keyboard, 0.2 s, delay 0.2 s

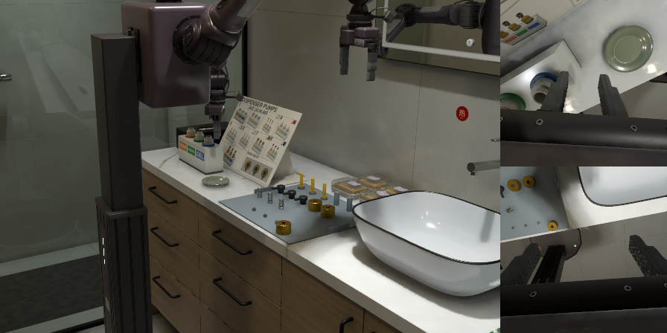R 283 247 1658, 0 100 0, 44 0 -90, 110. L -124 581 2325, 0 100 0, -8 0 -100, 36. Base. Camera 746, 0 29 96, 100 0 0

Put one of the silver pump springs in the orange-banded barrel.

L> d24 f13 s41
